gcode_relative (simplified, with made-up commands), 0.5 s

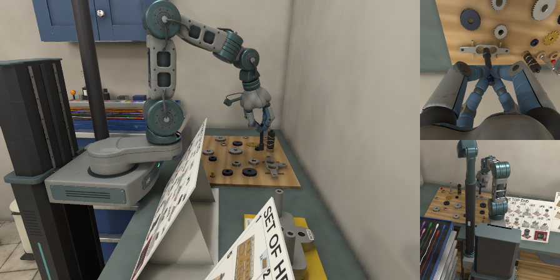R 543 227 997, 28 19 -94, 55 77 32, 9, tips 0 -13 157, 14 0 157, 0 15 157, -13 0 157. Base. Camera 447 -700 1292, -10 93 -36, 99 11 0

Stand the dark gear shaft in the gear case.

G91 G1 X8.4 Y-115.9 Z13.4 A-0.6 B0.6 C-4.8 S0.0
